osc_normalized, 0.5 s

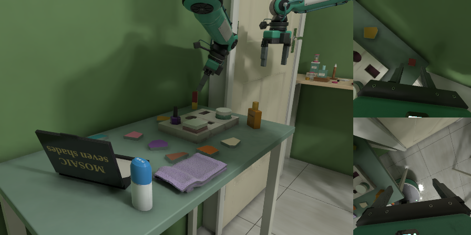R 581 -253 196, 0 0 -100, 0 -100 0, 110. L 732 -5 95, 29 32 -90, 74 -67 0, 46. Camera -117 626 304, 81 -50 -31, -52 -85 1

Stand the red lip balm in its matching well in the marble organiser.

[0.001, 0.001, 0.000, 0.000, 0.000, 0.001, -1.00, 0.081, 0.094, -0.244, 0.000, -0.001, 0.028, 0.17]
